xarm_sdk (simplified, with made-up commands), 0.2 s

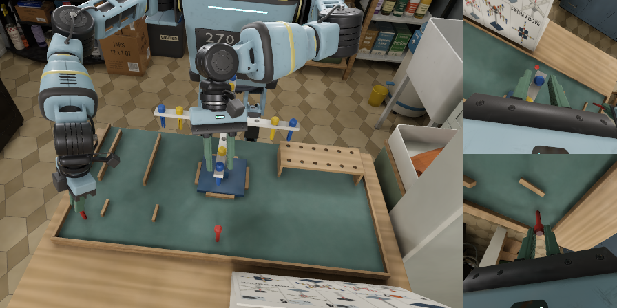R 661 -346 928, 19 -18 -97, 71 71 0, 17. L 635 4 1112, 49 12 -86, 26 -96 2, 33. Base. Camera 1061 30 1630, -66 -1 -75, -8 99 7
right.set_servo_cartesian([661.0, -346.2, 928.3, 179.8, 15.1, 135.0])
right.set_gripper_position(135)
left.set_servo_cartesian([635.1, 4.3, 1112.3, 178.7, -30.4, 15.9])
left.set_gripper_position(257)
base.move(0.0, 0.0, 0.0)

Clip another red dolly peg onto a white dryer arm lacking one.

right.set_servo_cartesian([656.3, -331.7, 945.3, 179.8, 15.1, 137.0])
right.set_gripper_position(71)
left.set_servo_cartesian([623.7, 3.7, 1131.3, 178.7, -30.4, 15.9])
base.move(0.0, -0.1, 0.0)
